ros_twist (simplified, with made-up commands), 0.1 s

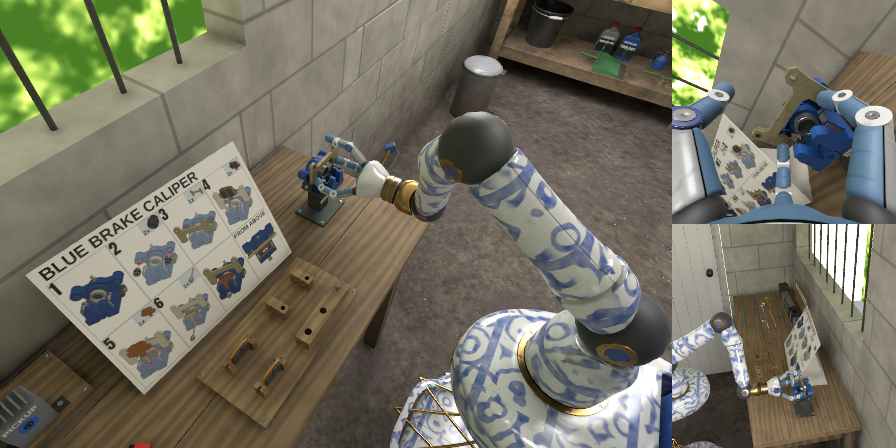R 654 -170 171, 100 -1 -3, -3 0 -100, 97, tips 0 -68 146, 43 24 145, -45 25 145. Base. Camera 299 450 786, 30 -58 -76, -85 -52 5

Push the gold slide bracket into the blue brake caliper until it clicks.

twist: {linear: {x: -0.081, y: 0.006, z: -0.006}, angular: {x: 0.00, y: 0.00, z: 0.00}}
gripper: {position: 0.097}
thumb: {thumb_x: 0.000, thumb_y: 0.000, thumb_z: 0.000}
index: {index_x: 0.000, index_y: 0.000, index_z: 0.000}
middle: {middle_x: 0.000, middle_y: 0.000, middle_z: 0.000}
cmd_vel: {linear: {x: 0.000, y: 0.000}, angular: {z: 0.00}}
